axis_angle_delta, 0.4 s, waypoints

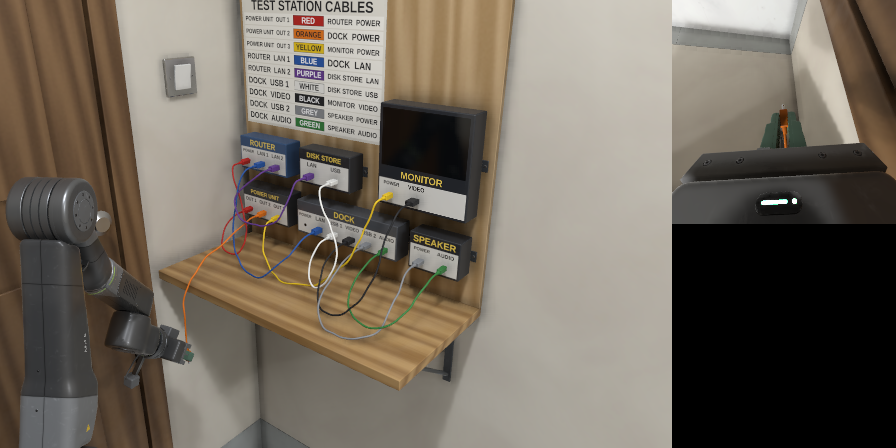R 471 222 629, 70 19 -69, -25 97 1, 11. Base. Camera -201 -777 1426, 72 58 -37, 63 -78 0

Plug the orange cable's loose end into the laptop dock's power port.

position: 0.7 1.9 6.6; rotation: 0.30 -0.14 0.94 20.2; gripper: 0.0
base: 0.0 0.0 0.0
